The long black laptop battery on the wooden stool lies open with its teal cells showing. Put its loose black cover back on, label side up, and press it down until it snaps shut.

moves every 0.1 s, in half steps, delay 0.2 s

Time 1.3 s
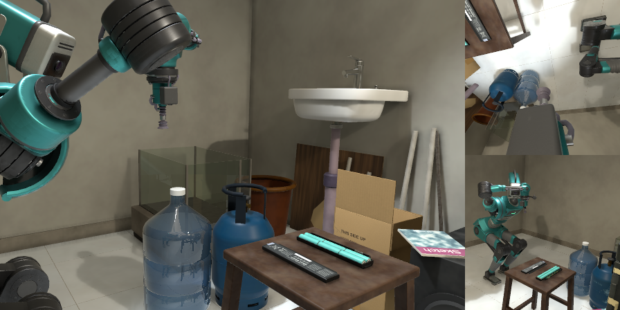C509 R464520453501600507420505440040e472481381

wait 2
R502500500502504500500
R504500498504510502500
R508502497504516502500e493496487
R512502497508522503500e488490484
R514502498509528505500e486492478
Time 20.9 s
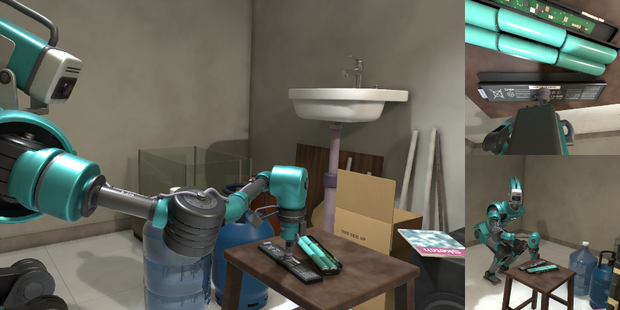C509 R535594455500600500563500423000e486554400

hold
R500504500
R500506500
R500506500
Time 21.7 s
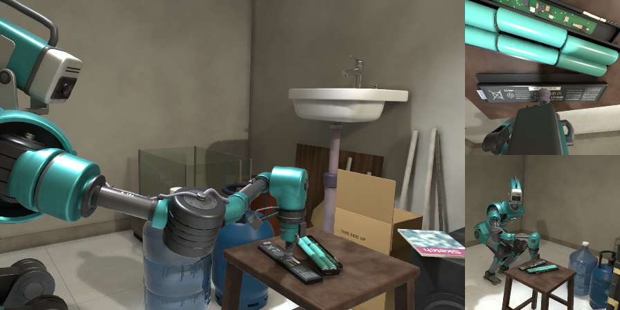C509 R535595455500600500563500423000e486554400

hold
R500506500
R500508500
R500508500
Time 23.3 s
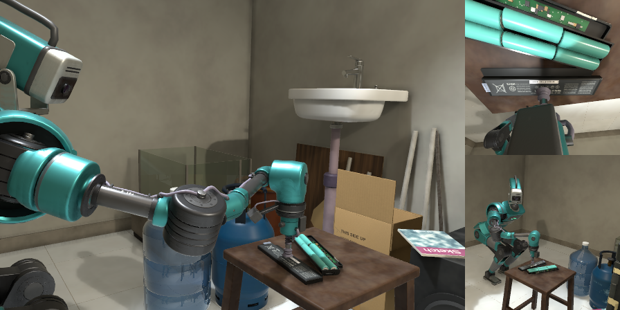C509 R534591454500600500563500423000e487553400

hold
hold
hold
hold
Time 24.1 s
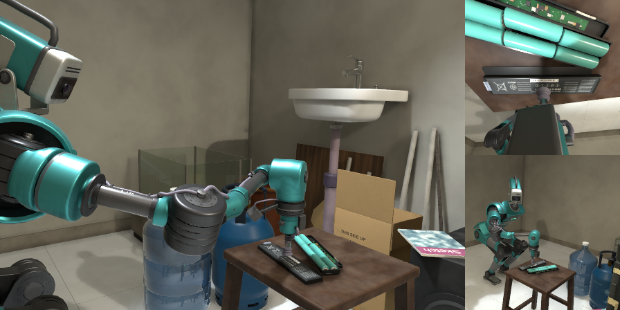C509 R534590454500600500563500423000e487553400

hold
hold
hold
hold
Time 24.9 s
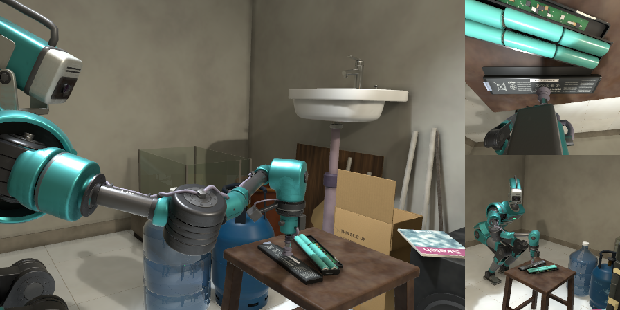C509 R534590454500600500563500423000e487553400

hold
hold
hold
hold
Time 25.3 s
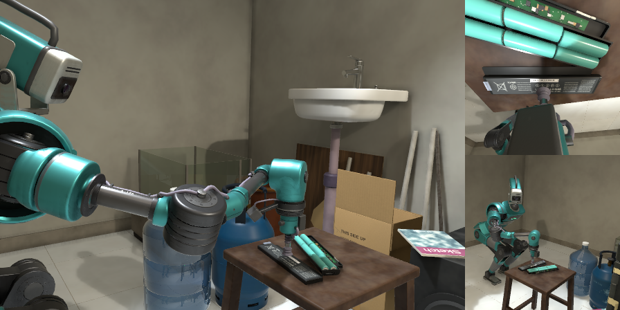C509 R534590454500600500563500423000e487553400

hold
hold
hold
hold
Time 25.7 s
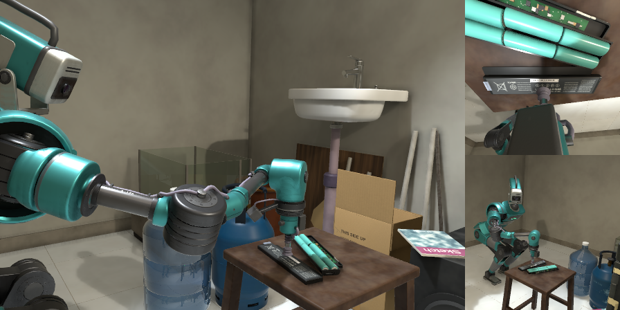C509 R534590454500600500563500423000e487553400

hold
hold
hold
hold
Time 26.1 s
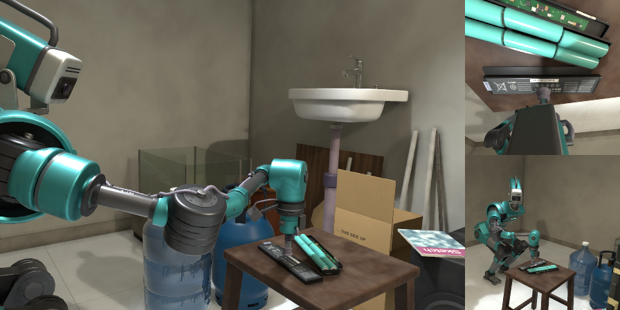C509 R534590454500600500563500423000e487553400

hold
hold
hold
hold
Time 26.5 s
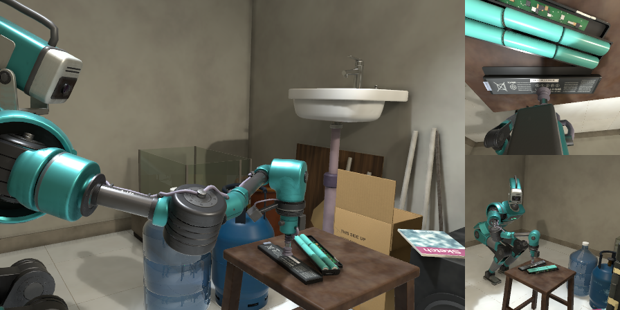C509 R534590454500600500563500423000e487553400

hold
R500504500500500500540
R500508500
R500512500
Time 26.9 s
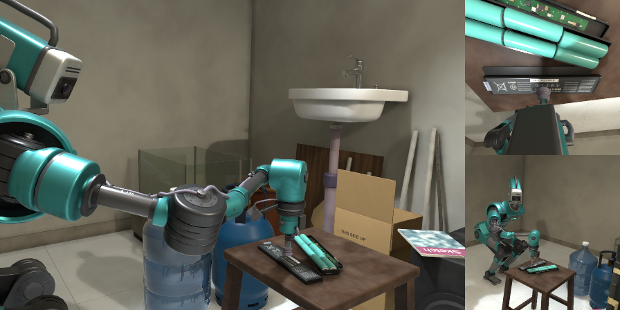C509 R534590454500600500563500423000e487553400

R500512500500500500492
R500512500
R500512500
R500510500
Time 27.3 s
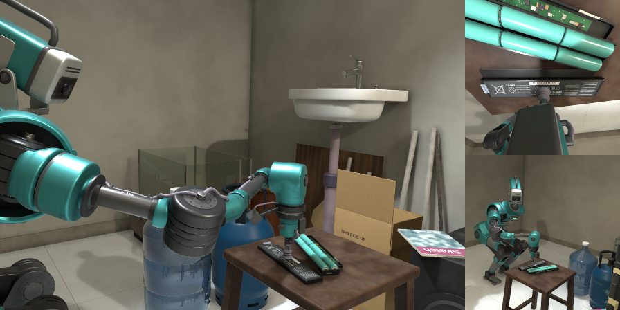C509 R534593454500600500563500423040e486554400

R500508500
R500508500
hold
R500508500
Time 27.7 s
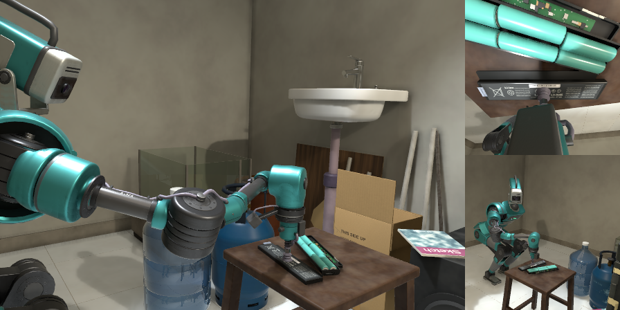C509 R534594454500600501563500423000e486555400

hold
hold
hold
hold
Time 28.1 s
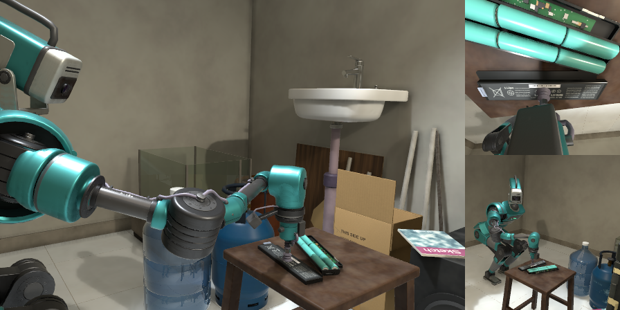C509 R534594454500600501563500423000e486555400

hold
hold
hold
hold
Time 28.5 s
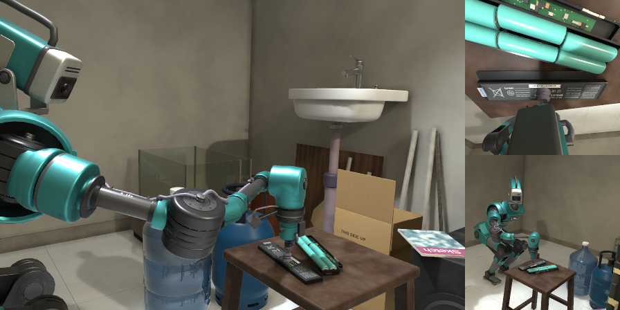C509 R534594454500600501563500423000e486555400

hold
hold
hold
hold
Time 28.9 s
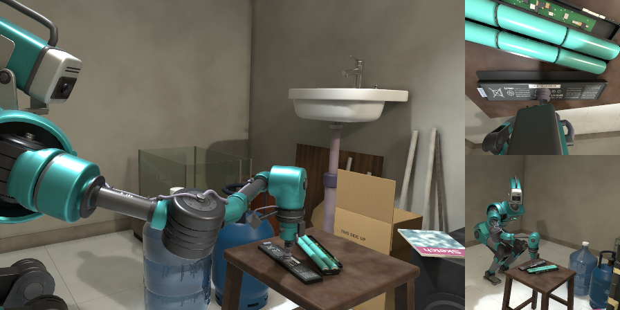C509 R534594454500600501563500423000e486555400

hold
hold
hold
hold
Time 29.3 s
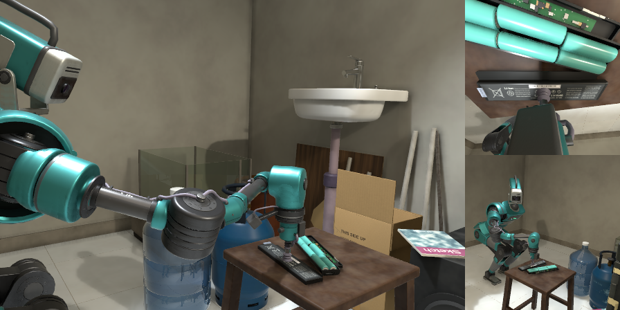C509 R534594454500600501563500423000e486555400

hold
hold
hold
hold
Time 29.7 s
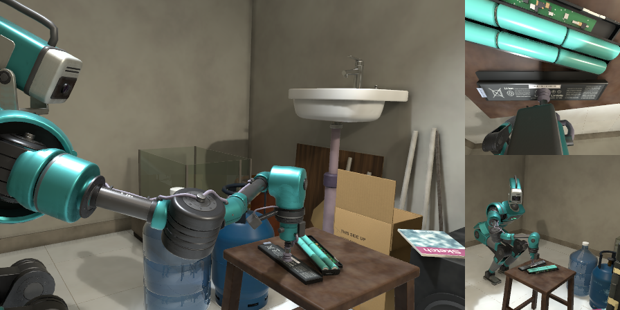C509 R534594454500600501563500423000e486555400

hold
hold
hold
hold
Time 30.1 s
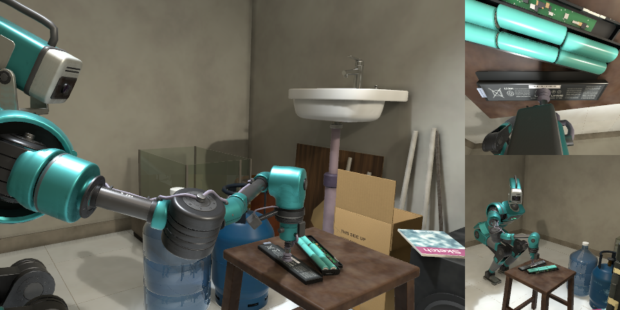C509 R534594454500600501563500423000e486555400

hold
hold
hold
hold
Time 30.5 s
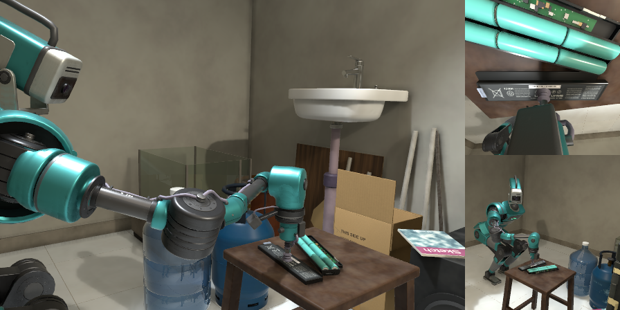C509 R534594454500600501563500423000e486555400

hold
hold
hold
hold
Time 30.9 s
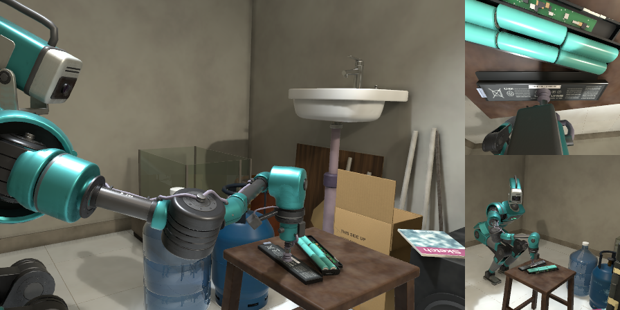C509 R534594454500600501563500423000e486555400

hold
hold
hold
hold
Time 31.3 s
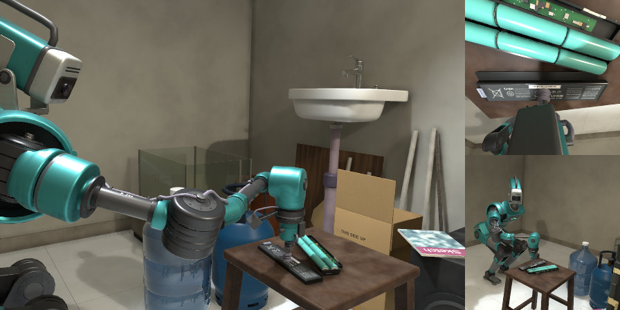C509 R534594454500600501563500423000e486555400

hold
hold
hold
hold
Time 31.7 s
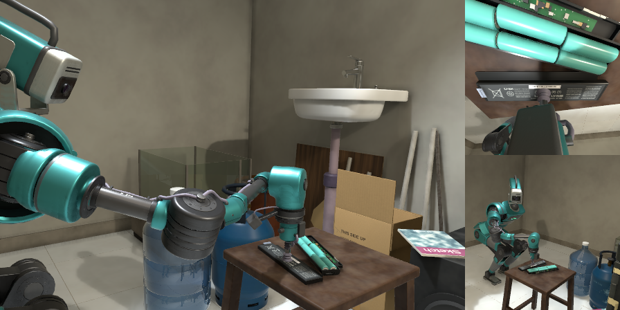C509 R534594454500600500563500423000e486555400

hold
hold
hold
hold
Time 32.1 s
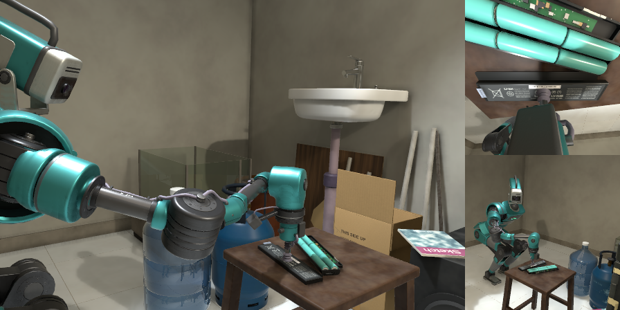C509 R534595454500600500563500423000e486555400

R498500500
R498486498
R498464498
R504438504500504496500
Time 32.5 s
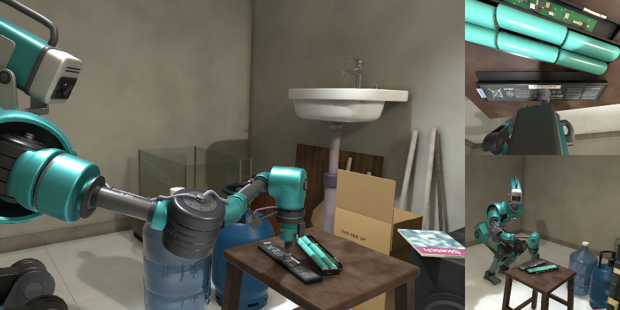C509 R534594454500600500563500423000e486554399

R515426512501508494500e509462513
R543444531503518488500
R567472546506526483500
R569490548506526483500
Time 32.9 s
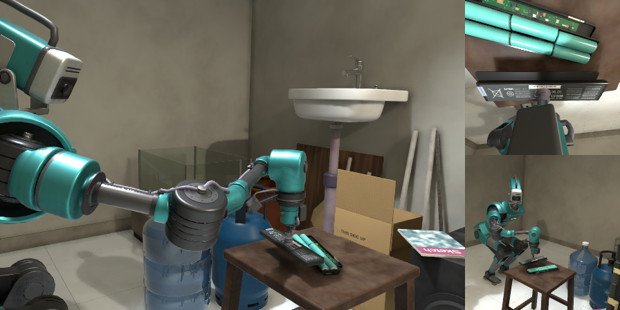C509 R539580457505600502557498418000e488548404

R558496539504522484500
R539498525503514488500
R521498512503506492500
R509500505500502496500
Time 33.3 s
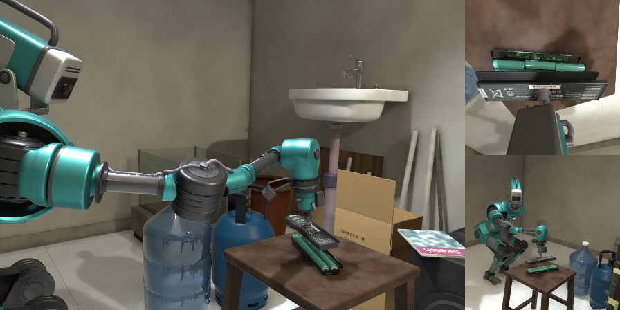C509 R550579465515599503544496410000e486543420

hold
hold
R500500500
hold
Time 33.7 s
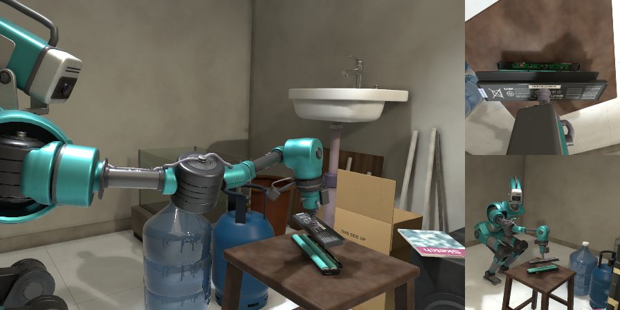C509 R552579466517598504543496410000e485542422

hold
hold
hold
hold
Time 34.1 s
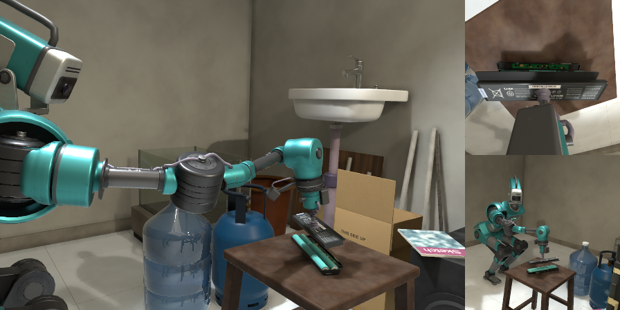C509 R552579466517598504543496410000e485542422

hold
hold
hold
hold
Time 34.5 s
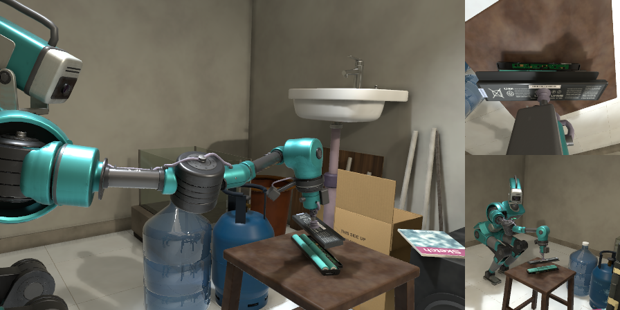C509 R552579466517598504543496410000e485542422

hold
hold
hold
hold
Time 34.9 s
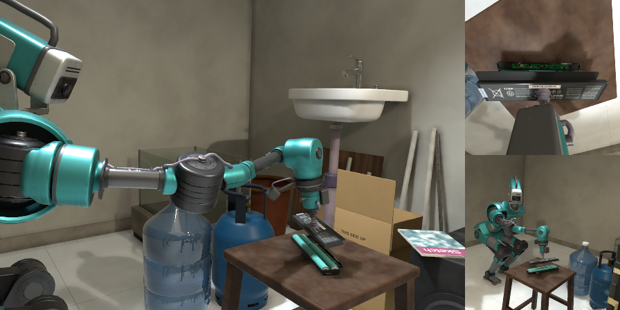C509 R552579466517598504543496410000e485542422

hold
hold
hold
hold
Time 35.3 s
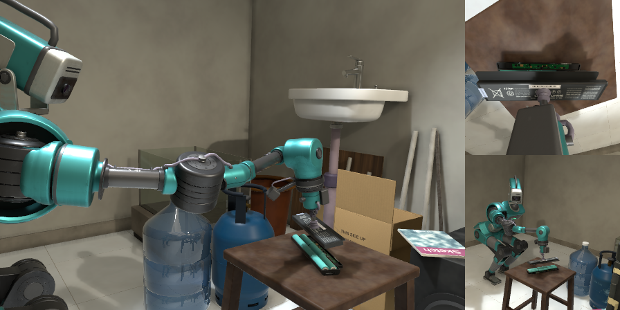C509 R552579466517598504543496410000e485542422

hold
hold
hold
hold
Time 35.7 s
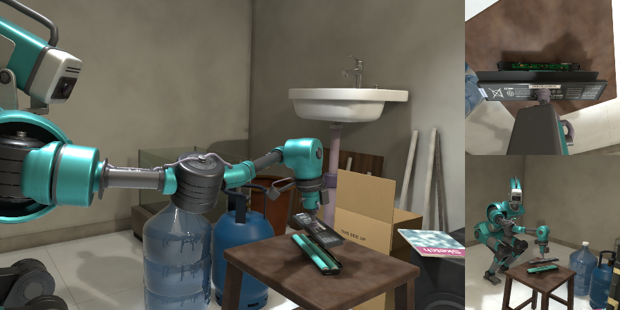C509 R552579466517598504543496410000e485542422

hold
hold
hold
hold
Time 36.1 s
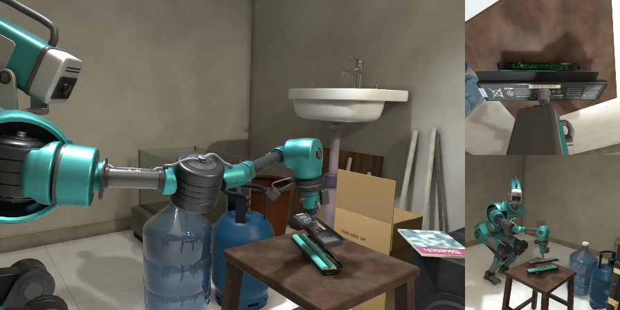C509 R552579466517598504543496410000e485542422

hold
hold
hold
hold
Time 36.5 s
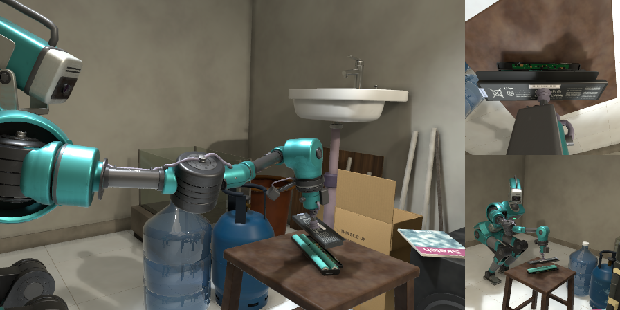C509 R552579466517598504543496410000e485542422

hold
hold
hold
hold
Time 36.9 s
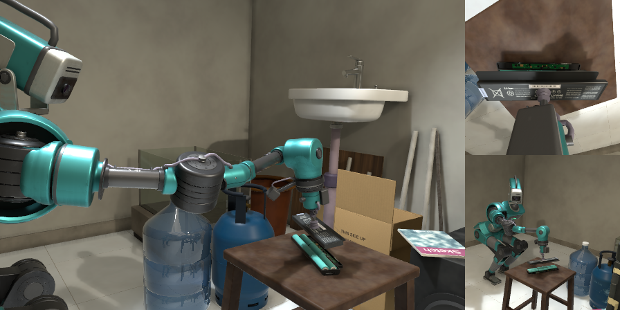C509 R552579466517598504543496410000e485542422

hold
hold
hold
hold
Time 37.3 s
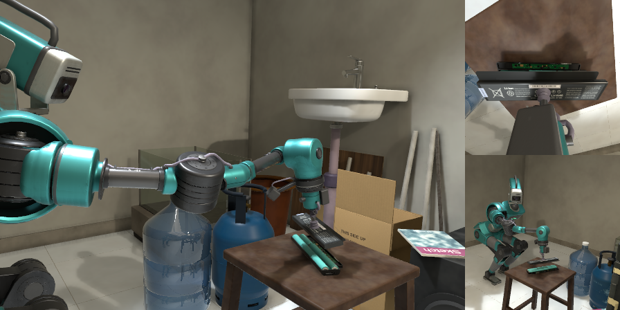C509 R552579466517598504543496410000e485542422

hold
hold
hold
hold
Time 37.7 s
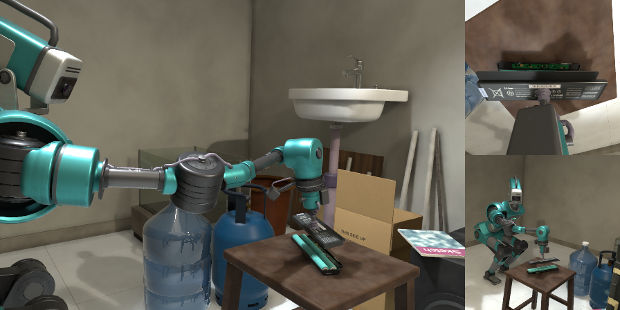C509 R552579466517598504543496410000e485542422

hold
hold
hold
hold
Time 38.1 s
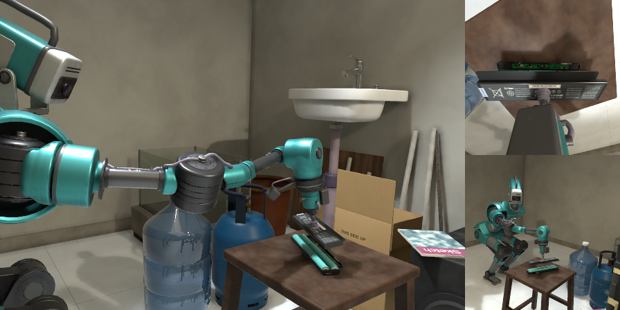C509 R552579466517598504543496410000e485542422

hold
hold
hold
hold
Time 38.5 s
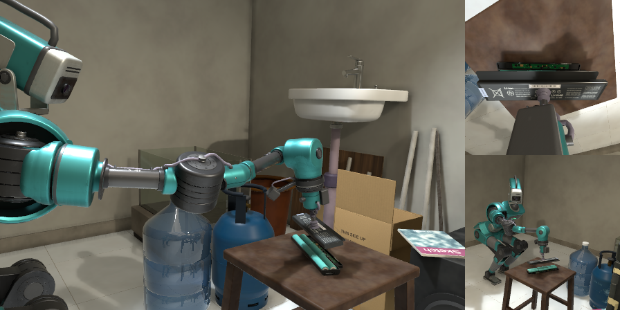C509 R552579466517598504543496410000e485542422

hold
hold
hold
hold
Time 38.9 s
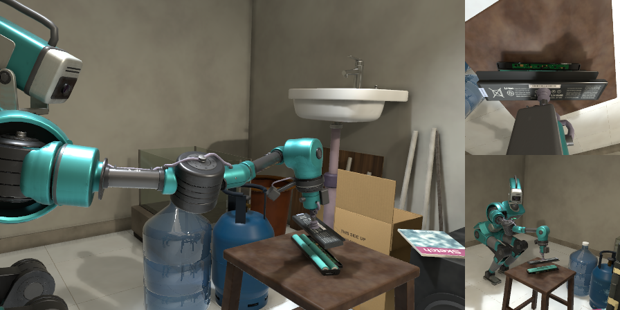C509 R552579466517598504543496410000e485542422

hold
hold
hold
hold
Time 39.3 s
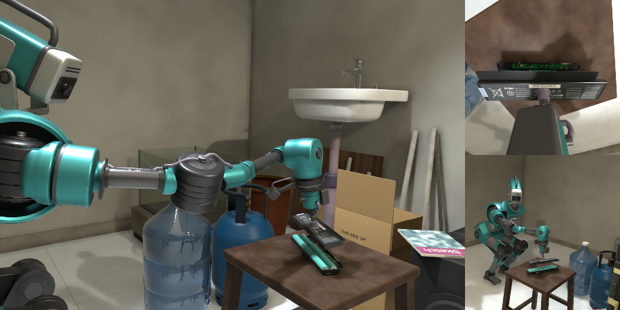C509 R552579466517598504543496410000e485542422

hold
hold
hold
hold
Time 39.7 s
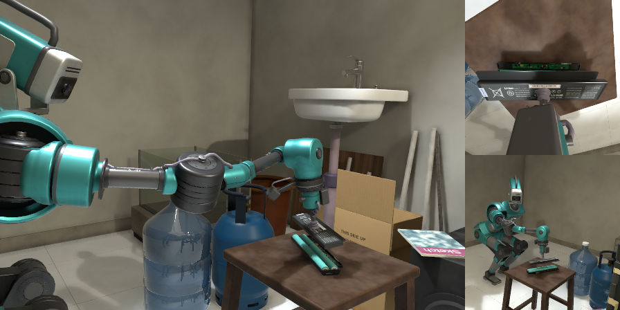C509 R552579466517598504543496410000e485542422

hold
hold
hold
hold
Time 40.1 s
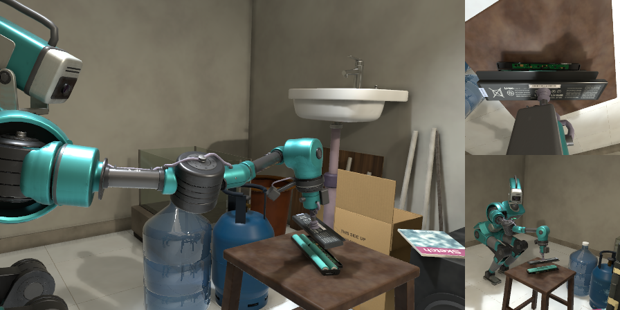C509 R552579466517598504543496410000e485542422

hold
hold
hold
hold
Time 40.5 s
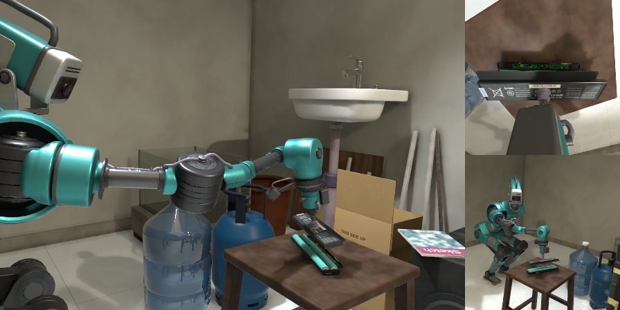C509 R552579466517598504543496410000e485542422

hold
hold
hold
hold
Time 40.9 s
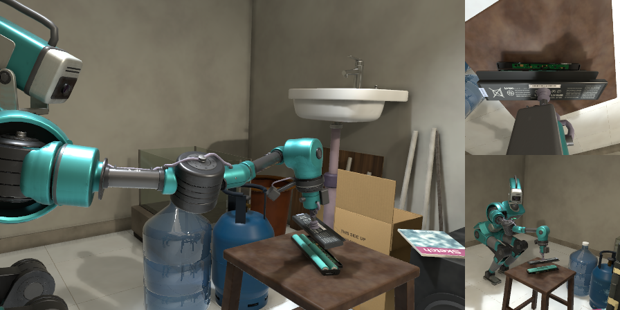C509 R552579466517598504543496410000e485542422

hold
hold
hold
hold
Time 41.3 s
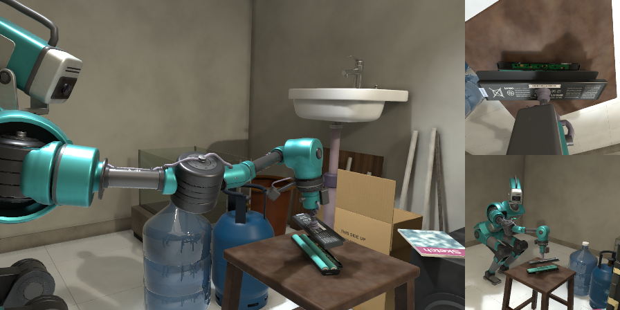C509 R552579466517598504543496410000e485542422

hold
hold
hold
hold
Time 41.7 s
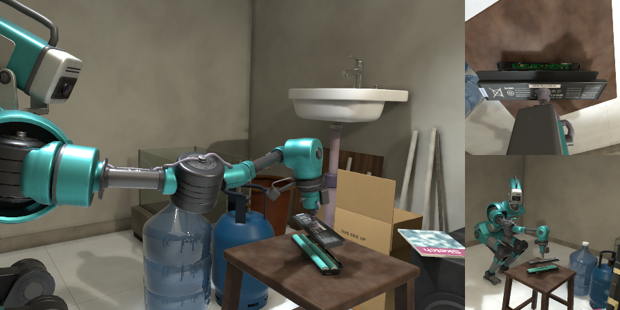C509 R552579466517598504543496410000e485542422

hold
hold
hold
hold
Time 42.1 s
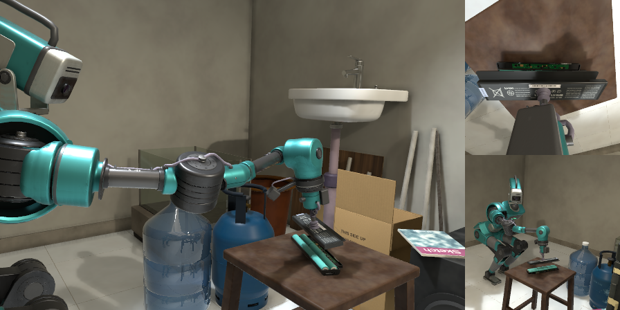C509 R552579466517598504543496410000e485542422

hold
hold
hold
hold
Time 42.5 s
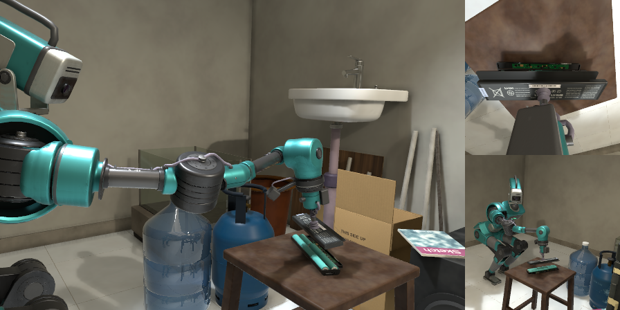C509 R552579466517598504543496410000e485542422

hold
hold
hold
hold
